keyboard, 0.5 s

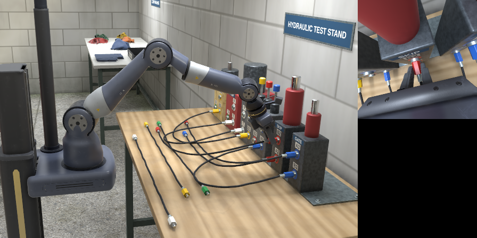R 354 553 1498, 47 88 12, 24 0 -97, 20. Base. Camera 694, 1 30 95, 100 -2 0

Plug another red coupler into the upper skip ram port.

> a16 f3 s5 j1 x20 B 2 0 0.1
